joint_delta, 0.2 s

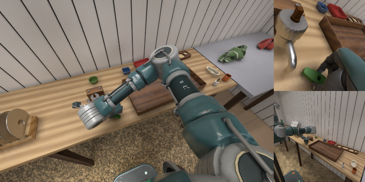R joints 84 16 -111 116 55 -105 150, 425 -8 24, 1 0 -100, 70 -71 1, 9, tips 15 30 124, 15 64 125, 7 45 62, -10 43 56, -22 42 51. Torso joints 685. Base. Head -21 52. Camera 124 -28 579, 57 -22 -79, -36 -93 0

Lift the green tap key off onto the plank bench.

R492496495491495504504491t501511497i502488496m500500500r500500500l500500500 B500500500
